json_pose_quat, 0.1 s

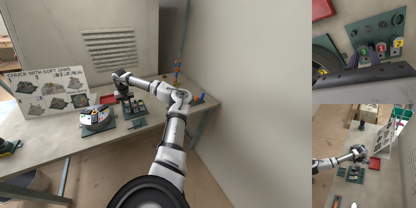R 808 99 54, 1 0 -100, 18 -98 0, 30. Base. Camera 253 -13 546, 73 -12 -67, -16 -99 0
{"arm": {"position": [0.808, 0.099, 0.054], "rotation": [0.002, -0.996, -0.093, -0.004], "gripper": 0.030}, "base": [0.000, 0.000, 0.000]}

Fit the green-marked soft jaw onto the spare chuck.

{"arm": {"position": [0.807, 0.102, 0.087], "rotation": [0.002, -0.997, -0.075, -0.004], "gripper": 0.000}}
